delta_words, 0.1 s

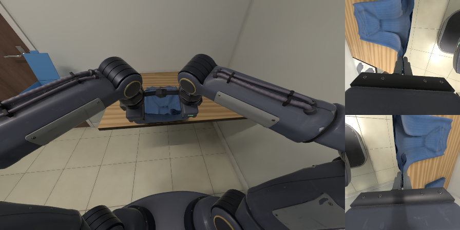R 45 322 346, -5 90 44, -10 -44 89, 4. L -122 322 329, -5 90 43, 9 44 -89, 3. Base. Head -6 45. Camera 555, 0 71 71, 100 0 0

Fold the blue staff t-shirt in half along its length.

R left 1 up 10 away 10 tipnear 2 close 3 L left 1 up 11 away 10 tipnear 1 close 3 E501500
